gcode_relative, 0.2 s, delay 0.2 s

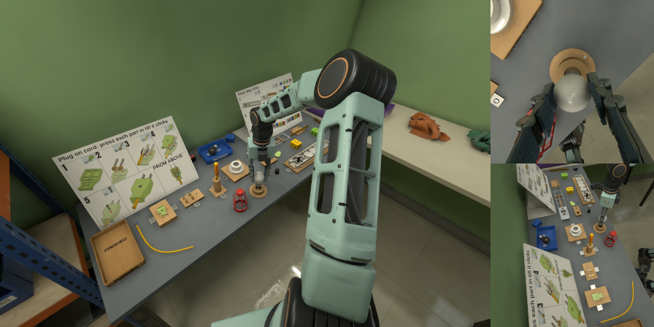R 563 -70 893, 0 0 -100, -14 -99 0, 42. Camera 1 117 1519, 71 -16 -68, -22 -97 0

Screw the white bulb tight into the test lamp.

G91 G1 X34.2 Y17.1 Z9.0 A0.0 B-0.1 C3.1 S32.5
